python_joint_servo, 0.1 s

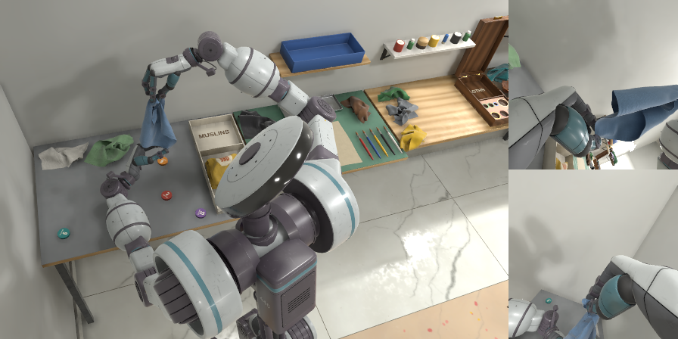R joints 80 45 -44 102 100 -64 -15, 705 -84 489, 4 40 -91, 42 82 38, 0, tips 20 48 154, 30 64 155, 6 62 153. L joints 40 -1 -10 65 110 -69 4, 716 -105 197, -41 -85 34, -90 44 0, 8, tips 22 -40 153, 30 -66 155, 6 -70 155. Torso joints 524. Base. Camera -303 412 1531, 43 -44 -78, -61 -79 10
right.servo_j([1.393, 0.785, -0.761, 1.782, 1.738, -1.114, -0.271])
right.gripper.move(0.000)
right.move_thumb(0.020, 0.048, 0.154)
right.move_index(0.030, 0.064, 0.155)
right.move_middle(0.006, 0.062, 0.153)
left.servo_j([0.704, -0.020, -0.170, 1.127, 1.925, -1.209, 0.077])
left.gripper.move(0.008)
left.move_thumb(0.022, -0.040, 0.153)
left.move_index(0.030, -0.066, 0.155)
left.move_middle(0.006, -0.070, 0.155)
torso.move(0.524)
base.move(0.000, 0.000, 0.000)

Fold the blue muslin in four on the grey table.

right.move_thumb(0.026, 0.082, 0.139)
right.move_index(0.029, 0.040, 0.144)
right.move_middle(0.007, 0.054, 0.149)
left.gripper.move(0.000)
left.move_thumb(0.022, -0.045, 0.153)
left.move_index(0.030, -0.060, 0.154)
left.move_middle(0.006, -0.065, 0.155)
